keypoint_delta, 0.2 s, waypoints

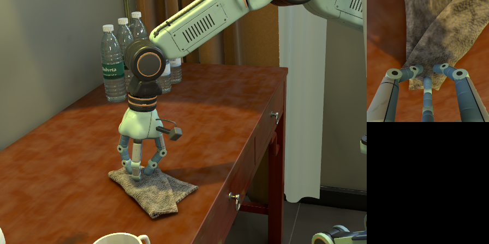R -130 516 947, -14 99 -4, -89 -14 -42, 25, tips 0 -20 146, 18 10 147, -18 10 147. Camera 537, -2 39 92, 100 6 0

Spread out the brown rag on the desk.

R514502539517500507509504503t500495502i500500500m500500500
